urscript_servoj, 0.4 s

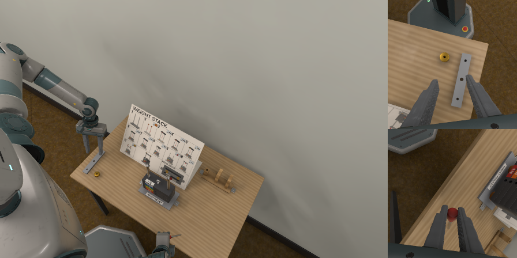R joints 8 46 -60 130 -163 62 -76, 366 -131 832, 35 37 -86, 47 73 50, 19. L joints 44 80 -93 117 -98 52 -98, 273 418 851, -23 -26 -94, -76 66 0, 54. Torso joints 876. Base. Camera 236 -338 2047, 38 42 -83, 82 -56 9
servoj([0.1402, 0.8094, -1.0480, 2.2617, -2.8458, 1.0893, -1.3260]) # right
rq_move(216) # right
servoj([0.7725, 1.4044, -1.6311, 2.0355, -1.7160, 0.9114, -1.7186]) # left
rq_move(147) # left
set_torso([0.876])
set_base([0.000, 0.000, 0.0000])

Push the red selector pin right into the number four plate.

servoj([-0.1871, 0.6653, -0.7397, 2.2572, -2.8761, 1.0108, -1.8256]) # right
rq_move(236) # right
servoj([0.7736, 1.4047, -1.6303, 2.0359, -1.7147, 0.9136, -1.7188]) # left
